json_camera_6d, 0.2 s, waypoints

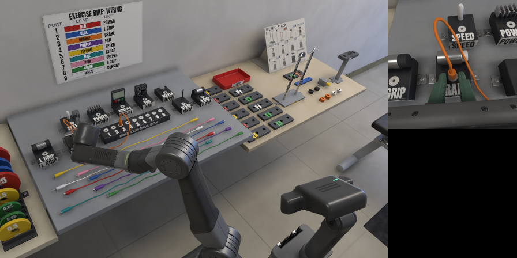R -471 46 1228, -50 12 86, 79 -34 51, 21. Base. Camera 974, 12 -73 -68
{"arm": {"position": [-0.471, 0.046, 1.228], "rotation": [-0.350, -0.934, -0.071, 0.794, -0.337, 0.506], "gripper": 0.021}, "base": [0.000, 0.000, 0.000]}

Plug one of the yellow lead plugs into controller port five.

{"arm": {"position": [-0.459, 0.044, 1.208], "rotation": [-0.329, -0.944, -0.015, 0.810, -0.290, 0.509], "gripper": 0.021}, "base": [0.000, 0.000, 0.000]}
